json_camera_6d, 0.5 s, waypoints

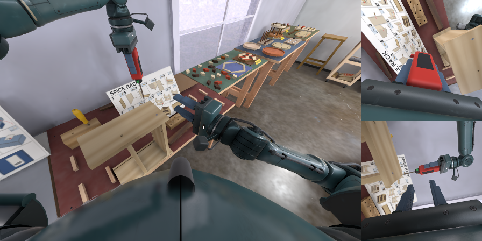R -7 -50 365, -76 -49 42, 0 -65 -76, 36. L -181 -208 473, 0 66 75, 6 75 -66, 42. Base. Head 0 49. Camera 1403, 0 -66 -75
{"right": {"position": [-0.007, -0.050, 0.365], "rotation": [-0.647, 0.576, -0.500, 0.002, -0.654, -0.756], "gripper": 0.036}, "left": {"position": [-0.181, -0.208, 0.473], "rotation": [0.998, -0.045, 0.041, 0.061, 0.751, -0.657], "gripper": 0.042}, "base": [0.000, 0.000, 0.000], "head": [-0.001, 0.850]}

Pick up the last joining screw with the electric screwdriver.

{"right": {"position": [-0.006, -0.050, 0.365], "rotation": [-0.647, 0.575, -0.501, 0.004, -0.654, -0.756], "gripper": 0.036}, "left": {"position": [-0.180, -0.208, 0.473], "rotation": [0.998, -0.044, 0.042, 0.060, 0.751, -0.657], "gripper": 0.032}, "base": [-0.071, 0.019, 0.060], "head": [-0.001, 0.849]}
